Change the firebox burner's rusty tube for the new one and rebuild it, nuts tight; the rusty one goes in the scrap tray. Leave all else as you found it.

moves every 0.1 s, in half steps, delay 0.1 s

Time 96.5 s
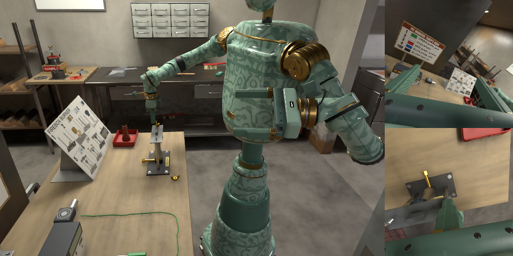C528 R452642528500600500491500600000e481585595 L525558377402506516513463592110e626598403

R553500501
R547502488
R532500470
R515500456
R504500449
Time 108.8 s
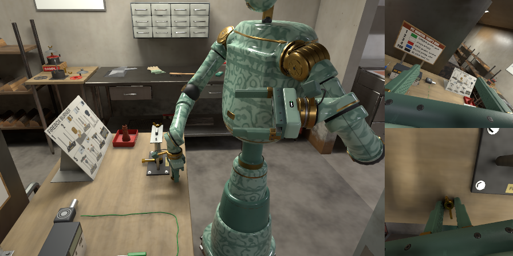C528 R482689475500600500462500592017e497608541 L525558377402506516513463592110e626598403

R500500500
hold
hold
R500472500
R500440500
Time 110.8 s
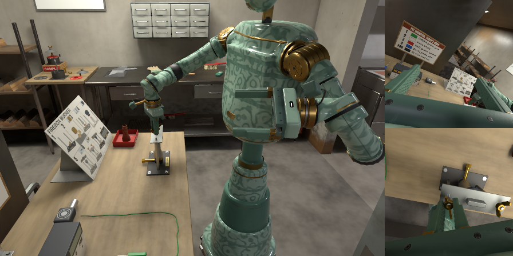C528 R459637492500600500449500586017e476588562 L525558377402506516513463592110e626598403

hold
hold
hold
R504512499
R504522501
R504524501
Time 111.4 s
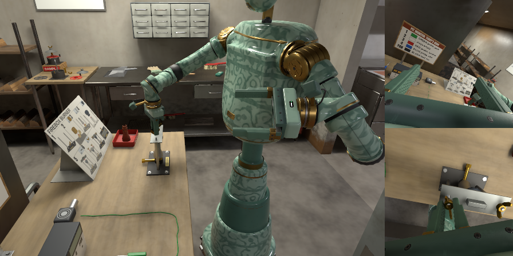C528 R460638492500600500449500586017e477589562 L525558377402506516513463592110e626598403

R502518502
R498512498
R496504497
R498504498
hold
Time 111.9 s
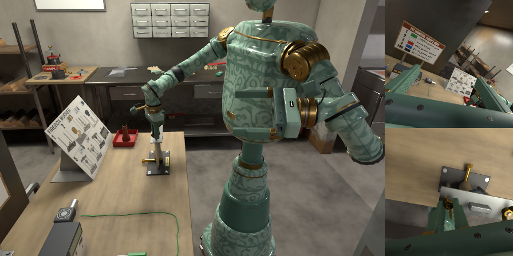C528 R460643492500600500449500586017e478591562 L525558377402506516513463592110e626598403

R500504502
R500504502
hold
hold
hold
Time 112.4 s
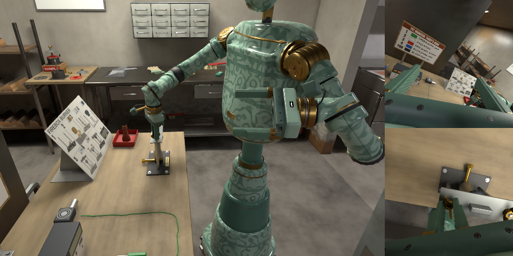C528 R460644492500600500449500586017e479592562 L525558377402506516513463592110e626598403

R500506500
R500510500500504500500
R500508500500524500500
R500504500500546502500
R500504500500558502500
R500504500500558500500
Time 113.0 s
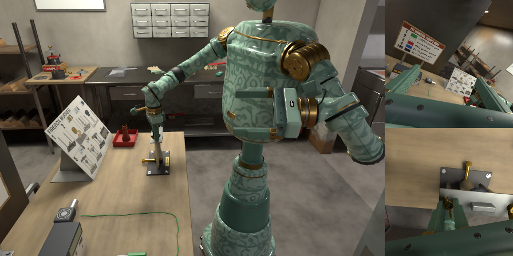C528 R460645492500600500464500593017e479592562 L526558377402506516513463592110e626598403

R500504500500538500500
R500504500500516500500
hold
hold
R500504500500500500513
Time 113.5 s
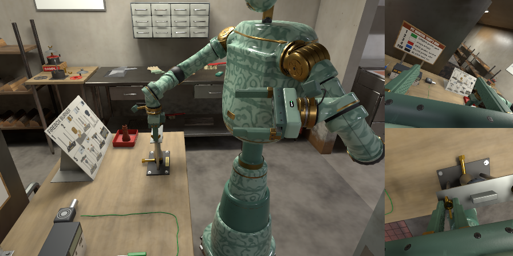C528 R460645492500600500491500600017e478592562 L526558377402506516513463592110e626598403

hold
hold
hold
R500494502
R500470502
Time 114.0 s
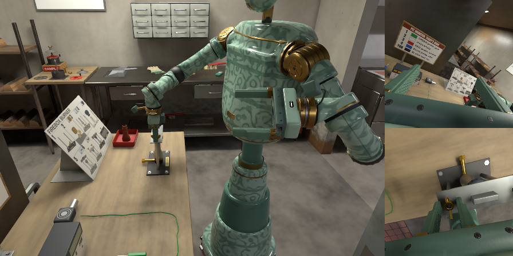C528 R460645492500600500491500600030e479592562 L525558377402506516513463592110e626598403

R502448504500500500470
R519458520
R533486536500500500500
R526512533
R512526513
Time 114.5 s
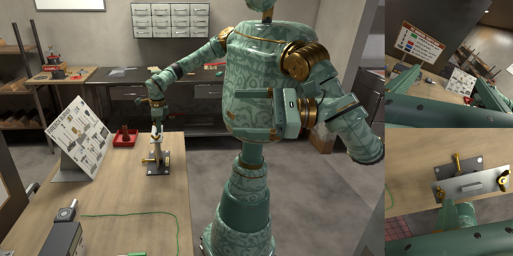C528 R464638496500600500491500600000e476589567 L525558377402506516513463592110e626598403

R508524483
R511514460
R506504451
R498502452e506506451
R479498464
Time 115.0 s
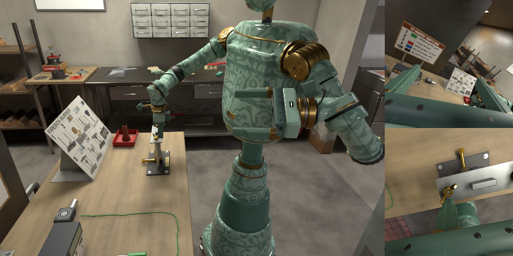C528 R465642490500600500491500600000e478591563 L525558377402506516513463592110e626598403

R463500478
R453500492
R452500504
R463498523
R477498539
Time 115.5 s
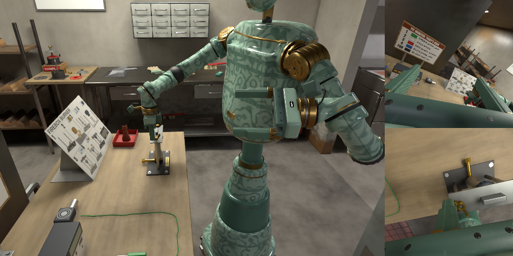C528 R456642487500600500490500600000e478590556 L525558377402506516513463592110e626598403

R492500549
R503500552
R523500541
R539500523
R549500508
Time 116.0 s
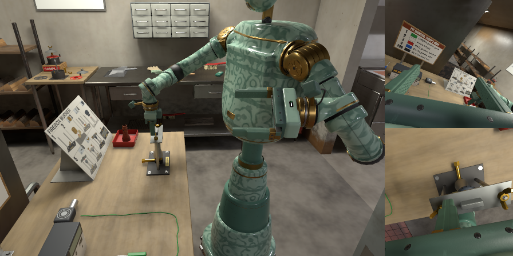C528 R457642497500600499491500600000e478590566 L525558377402506516513463592110e626598403

R550502496
R539502477
R523500461
R508498451
R498500450
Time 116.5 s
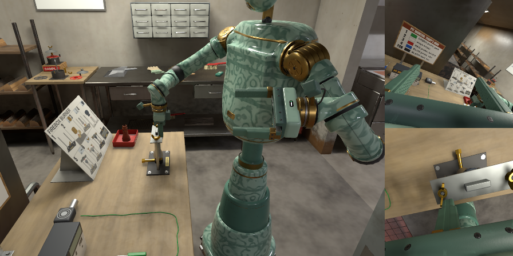C528 R466643493500600500491500600000e478591565 L525558378402506516513463592110e626598403

R479498462
R463498478
R451498494
R450500506
R463500523e500502512
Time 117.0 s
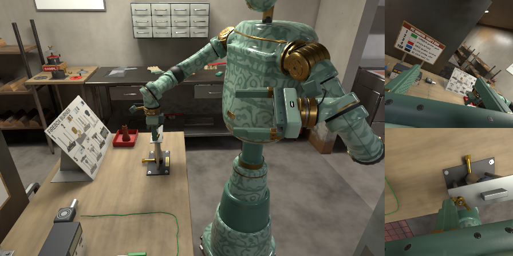C528 R458643486500600500490500600000e478590556 L526558377402506516513463592110e626598403

R479500539
R492500549
R503500552
R521502540
R539500523
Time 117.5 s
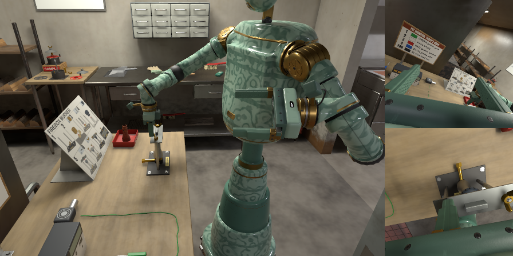C528 R455643496500600500491500600000e478591564 L525558377402506516513463592110e626598403

R549500508
R552500495
R539500477
R523500461
R506500451
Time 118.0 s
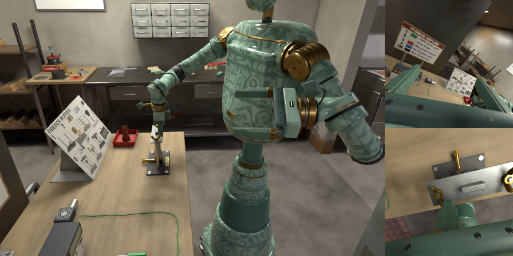C528 R465643495500600500491500600000e479592568 L526558378402506516513463592110e626598403

R498500450
R479498462
R463498478
R451500494
R450500506
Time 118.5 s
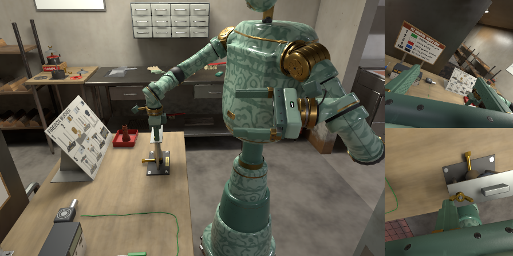C528 R461643486500600500490500600000e478591557 L526558377402506516513463592110e626598403

R463498523
R479500539
R492500549
R503500552
R521500540
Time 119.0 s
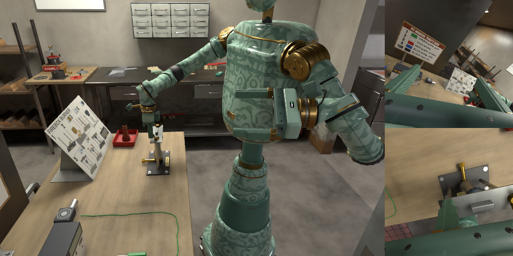C528 R454643493500600500490500600000e477590561 L526558377402506516513463592110e626598403

R539502523e508512529
R549500508
R552500495
R537500477
R524500465
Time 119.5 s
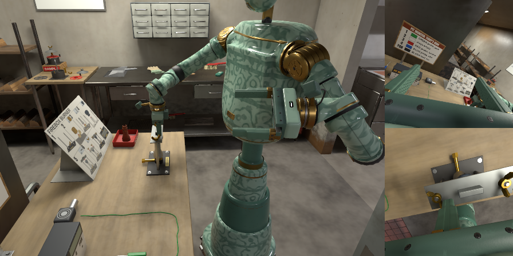C528 R464643497500600500491500600000e479592569 L525558377402506516513463592110e626598403

R510500470
hold
hold
hold
R498498482
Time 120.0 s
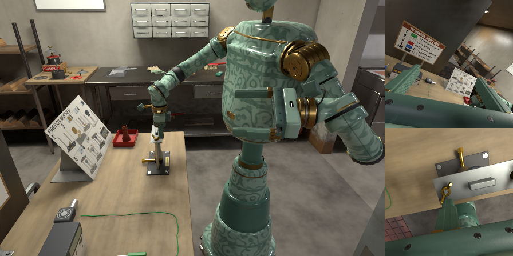C528 R466643492500600500491500600000e479592564 L525558377402506516513463592110e626598403

R493498463
R477498463
R461500477
R453500494
R452500506
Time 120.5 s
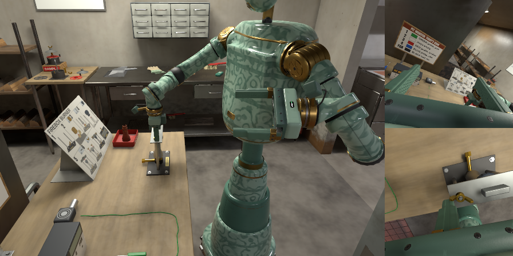C528 R461643486500600500490500600000e478591557 L526558377402506516513463592110e626598403

R463498523
R477498539
R492500549
R503500552
R521500542
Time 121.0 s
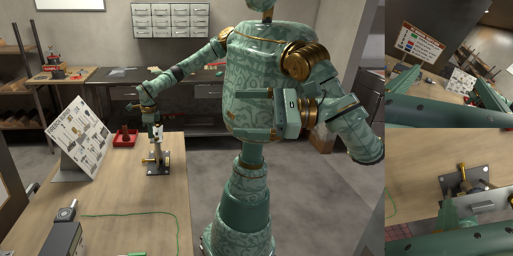C528 R454643493500600500490500600000e477590561 L526558377402506516513463592110e626598403

R537500524
R544500511
R539496505
R525478505
R508460501500500500536e492486501
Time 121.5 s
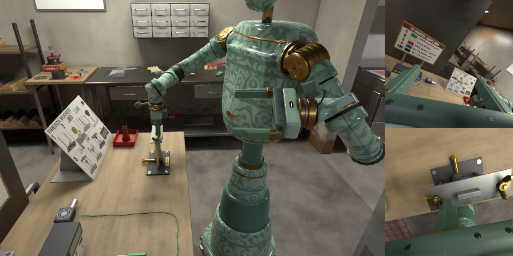C528 R462643498500600500490500600000e478591569 L525558377402506516513463592110e626598403

R489468477
R480494452
R483524460
R494542483
R500540500
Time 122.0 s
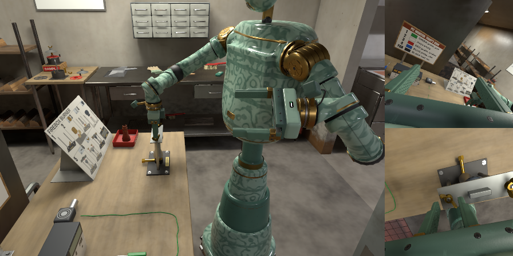C528 R460641492500600500491500600036e477590563 L525558377402506516513463592110e626598403

R501526504
hold
hold
hold
R500500502500500500464
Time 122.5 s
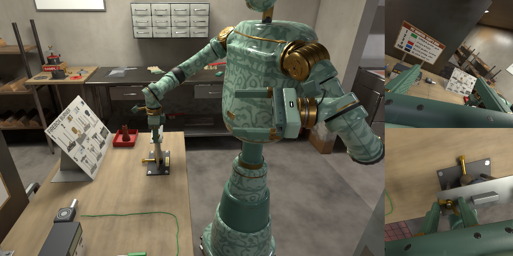C528 R460646492500600500491500600036e479593562 L525558377402506516513463592110e626598403

hold
hold
R500500500
hold
hold
R500500500500532500500
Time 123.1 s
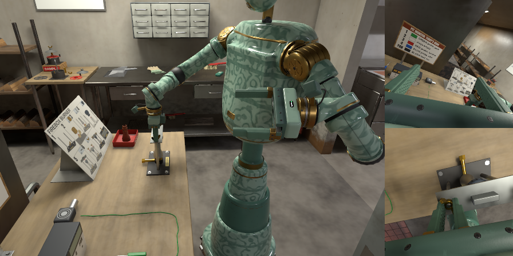C528 R460646492500600500490500600016e479593562 L525558377402506516513463592110e626598403

R500500500500562500500
R500500500500576500500
R500500500500578500500
R500500500500578500500
R500500502500574500500
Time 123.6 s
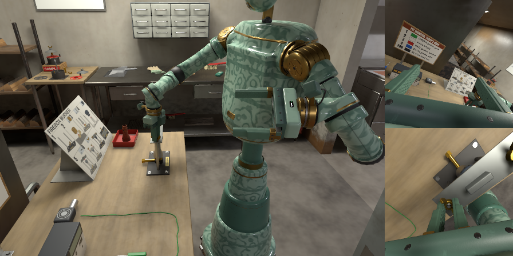C528 R460646492500600500544500590016e479592562 L525558377402506516513463592110e626598403

R500500502500550500500
hold
hold
hold
R500500500502504500521
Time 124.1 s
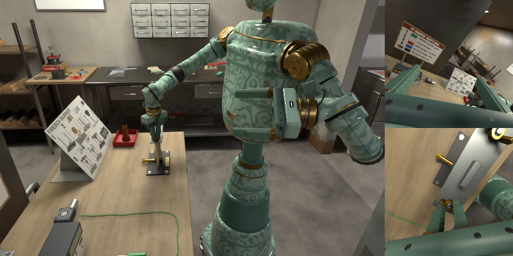C528 R460646492500600499566501575017e478592563 L525558377402506516513463592110e626598403

hold
R502500500
hold
R500484500
R500456500e490486503
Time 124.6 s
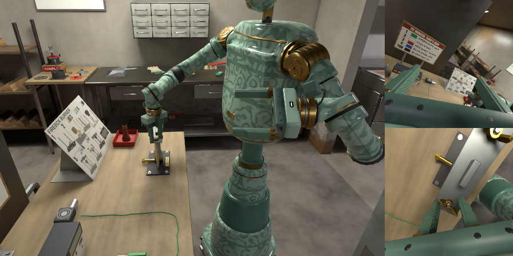C528 R460646492500600500568500574038e478592562 L525558377402506516513463592110e626598403

R502434502497496504500
R507426505491488511500
R507432507486482518500
R509448511485476522500
R511460511485474524500
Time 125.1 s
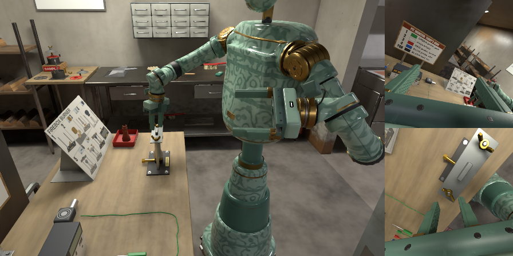C528 R461630493491599492560512579038e475587567 L525558377402506516513463592110e626598403

R513464510485474524500
R513464508487474526500
R511464511489474528500
R511468509491478523500
R507476507492484519500
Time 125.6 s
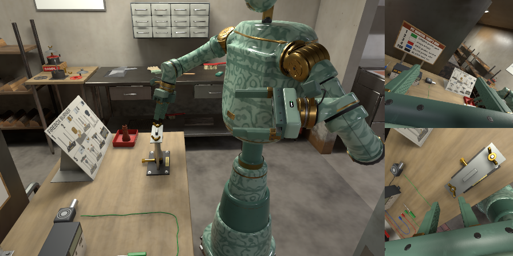C528 R464620496472593476535533588038e477587578 L525558377402506516513463592110e626598403

R504486503495490511500
hold
hold
R500498500500500502500
hold
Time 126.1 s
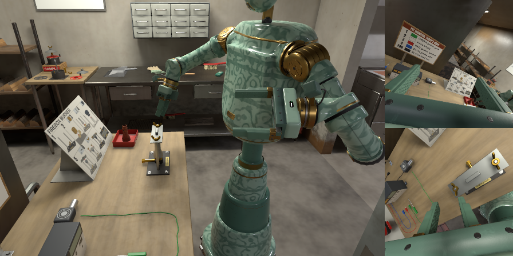C528 R465618496467590472527538589038e478587582 L525558377402506516513463592110e626598403

hold
R500500502
hold
hold
hold
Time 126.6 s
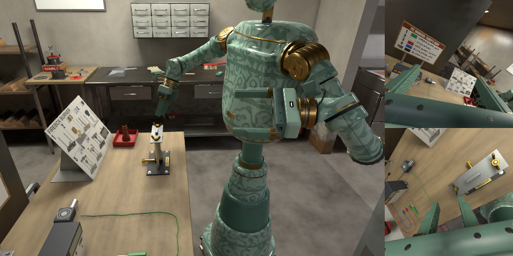C528 R465618496466590472527538589038e478587582 L525558377402506516513463592110e626598403

hold
hold
hold
hold
hold
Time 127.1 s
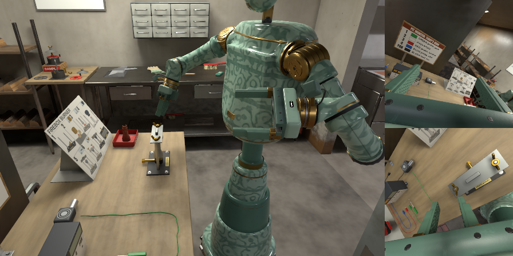C528 R465618496466590472527538589038e478587582 L525558377402506516513463592110e626598403

done
